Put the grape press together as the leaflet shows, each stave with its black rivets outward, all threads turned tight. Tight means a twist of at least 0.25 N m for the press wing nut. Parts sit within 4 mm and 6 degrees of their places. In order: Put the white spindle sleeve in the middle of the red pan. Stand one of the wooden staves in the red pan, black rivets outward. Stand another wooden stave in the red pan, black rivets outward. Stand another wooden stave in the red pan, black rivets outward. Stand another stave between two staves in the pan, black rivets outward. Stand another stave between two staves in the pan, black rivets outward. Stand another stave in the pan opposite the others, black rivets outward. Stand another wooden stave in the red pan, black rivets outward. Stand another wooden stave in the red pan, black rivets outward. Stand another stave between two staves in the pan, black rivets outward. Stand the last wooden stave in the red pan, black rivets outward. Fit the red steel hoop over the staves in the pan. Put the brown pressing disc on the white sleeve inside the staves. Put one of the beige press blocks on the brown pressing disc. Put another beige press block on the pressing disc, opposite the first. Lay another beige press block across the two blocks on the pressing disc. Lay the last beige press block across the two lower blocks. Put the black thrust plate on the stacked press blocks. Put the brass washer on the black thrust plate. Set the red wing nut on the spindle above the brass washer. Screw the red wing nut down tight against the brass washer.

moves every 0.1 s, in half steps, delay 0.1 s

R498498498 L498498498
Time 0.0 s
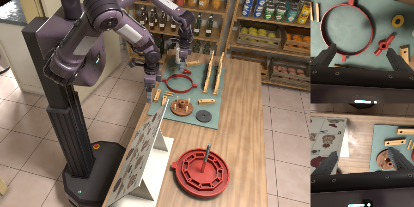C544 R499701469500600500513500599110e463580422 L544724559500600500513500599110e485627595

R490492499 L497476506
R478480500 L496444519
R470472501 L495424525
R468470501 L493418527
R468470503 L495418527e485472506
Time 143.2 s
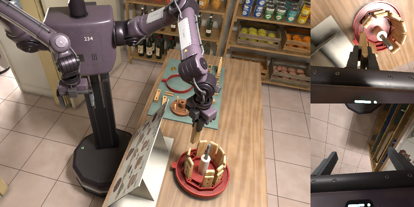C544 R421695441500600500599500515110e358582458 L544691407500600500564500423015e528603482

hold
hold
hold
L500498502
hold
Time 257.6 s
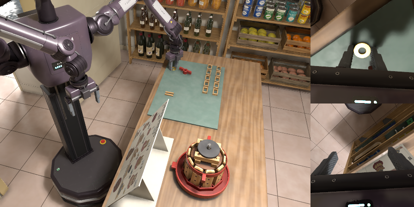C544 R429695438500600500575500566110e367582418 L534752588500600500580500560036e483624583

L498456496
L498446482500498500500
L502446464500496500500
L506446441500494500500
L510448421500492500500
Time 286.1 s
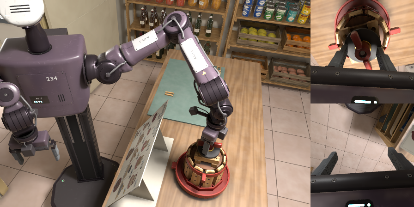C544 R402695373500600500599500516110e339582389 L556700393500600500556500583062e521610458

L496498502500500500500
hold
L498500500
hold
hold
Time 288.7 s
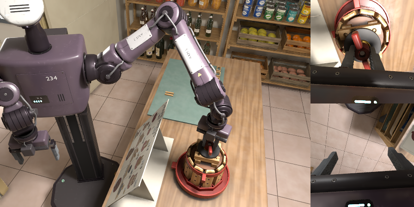C544 R402695373500600500599500515110e339582389 L556701393500600500584500446029e515599451

L498496502500556500500
L498496502500544500500
L498496502500526500500
hold
L498496502500506500500
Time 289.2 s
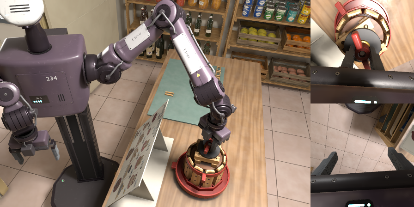C544 R402695373500600500599500516110e339582389 L556701393500600500558500418029e513596449

hold
hold
L498496502500504500521
hold
hold
hold
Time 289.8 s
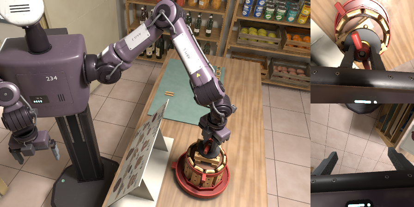C544 R402695373500600500599500516110e339582389 L556701393500600500557500418039e512596449

hold
hold
L496494502
L496474502e499498506
L496450502e495494513
L496430502e494496517
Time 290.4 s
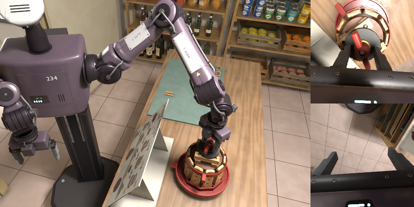C544 R402695373500600500599500516110e339582389 L556698393500600500556500417050e512595450

L496418500e498500516
L496414500e497500510
L496418502e490490499
L498434502
L498450500
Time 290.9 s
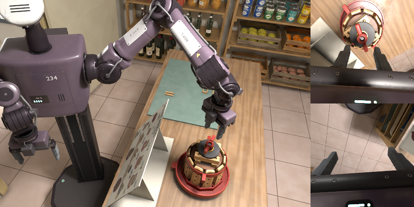C544 R402695373500600500599500516110e339582389 L555677393500600500556500417050e510594454

L496474502
hold
hold
L498498502
hold
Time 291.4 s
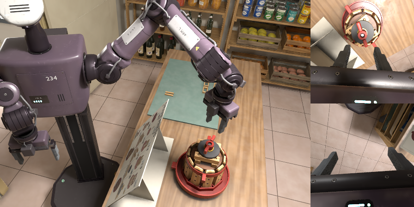C544 R402695373500600500599500515110e339582389 L555671393500600500556500417050e507591453

hold
hold
hold
hold
hold
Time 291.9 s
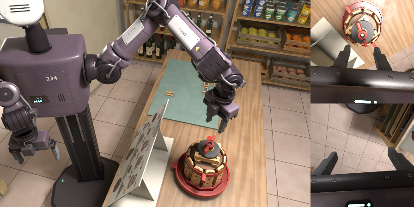C544 R402695373500600500599500516110e339582389 L555670393500600500556500417050e507591453

hold
hold
hold
hold
hold
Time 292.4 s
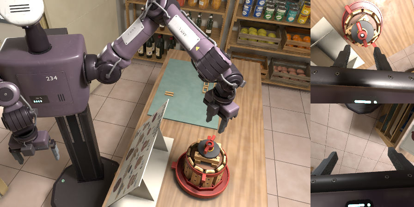C544 R402695373500600500599500516110e339582389 L556671393500600500556500417050e507591453

done
